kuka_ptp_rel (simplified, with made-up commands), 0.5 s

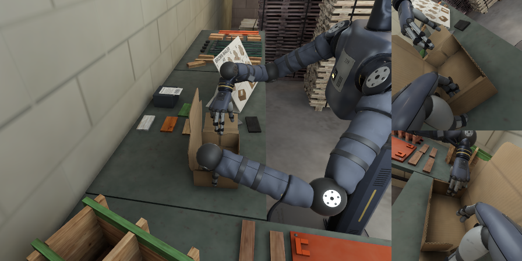R joints 50 19 -51 94 69 -73 -9, 500 39 934, -15 13 -98, 38 92 6, 95, tips 15 -11 123, 23 103 125, 6 94 126, -10 40 66, -21 39 59. L joints 32 39 -21 83 82 -91 -72, 519 264 866, 3 -3 -100, -3 100 -3, 36, tips 15 -21 125, 23 -72 125, 6 -72 125, -10 -40 65, -22 -39 59. Torso joints 710. Base. Camera 454 913 1528, 16 -80 -58, -99 -17 -4

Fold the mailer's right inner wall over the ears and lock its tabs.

R: PTP_REL {A1 -2.17, A2 4.67, A3 2.32, A4 4.27, A5 2.17, A6 1.09, A7 -3.26}
R: GRIP(76.6)
R: SET_thumb({thumb_x -0.9, thumb_y 16.2, thumb_z 0.7})
R: SET_index({index_x -0.2, index_y -15.2, index_z 1.2})
R: SET_middle({middle_x 0.0, middle_y -6.3, middle_z -0.3})
L: PTP_REL {A1 -0.04, A2 0.01, A3 -0.02, A4 0.24, A5 -0.05, A6 0.01, A7 0.20}
L: GRIP(35.3)
